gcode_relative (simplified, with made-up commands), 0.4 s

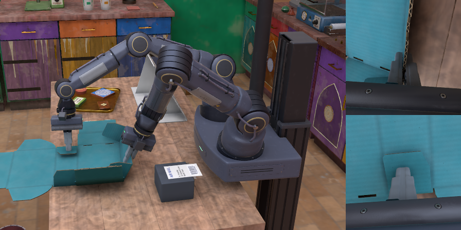R 654 -73 43, 0 19 -98, 100 -1 0, 0. L 444 62 53, 41 -8 -91, -91 -4 -41, 3. Base. Camera 525 1492 923, -15 -89 -44, -99 15 2

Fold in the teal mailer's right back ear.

T1 G91 G1 X-0.5 Y-9.5 Z34.5 A0.4 B0.1 C0.0 S0.0
T2 G91 G1 X-0.5 Y-0.1 Z-0.3 A0.2 B-0.4 C0.2 S0.0
